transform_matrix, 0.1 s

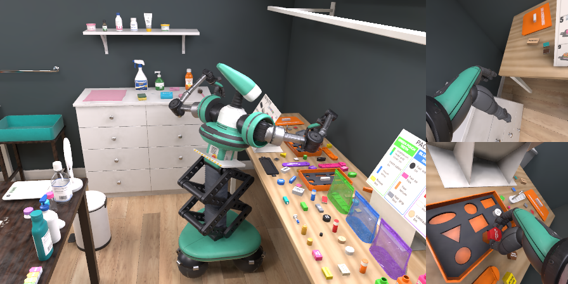R 595 -213 59, -4 -3 -100, -3 100 -3, 30, tips 15 26 124, 24 70 125, 7 70 125, -10 42 56, -22 41 51. L 389 497 207, 0 0 -100, -99 -12 0, 96, tips 15 12 123, 21 -106 124, 4 -106 125, -13 -107 122, -28 -104 102. Base. Camera -1185 -1360 953, 58 70 -42, 78 -63 2
right matrix: -0.999 -0.032 -0.039 0.595 -0.031 0.999 -0.033 -0.213 0.040 -0.032 -0.999 0.059; gripper: 0.030; thumb: 0.015 0.026 0.124; index: 0.024 0.070 0.125; middle: 0.007 0.070 0.125; ring: -0.010 0.042 0.056; little: -0.022 0.041 0.051
left matrix: 0.123 -0.992 0.001 0.389 -0.992 -0.123 0.001 0.497 -0.001 -0.001 -1.000 0.207; gripper: 0.096; thumb: 0.015 0.012 0.123; index: 0.021 -0.106 0.124; middle: 0.004 -0.106 0.125; ring: -0.013 -0.107 0.122; little: -0.028 -0.104 0.102
base: 0.000 0.000 0.000

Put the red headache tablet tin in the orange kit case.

right matrix: -0.998 -0.058 -0.034 0.594 -0.057 0.998 -0.027 -0.214 0.036 -0.025 -0.999 0.047; gripper: 0.015; thumb: 0.016 0.038 0.122; index: 0.023 0.064 0.124; middle: 0.006 0.063 0.123; ring: -0.010 0.041 0.057; little: -0.021 0.040 0.051
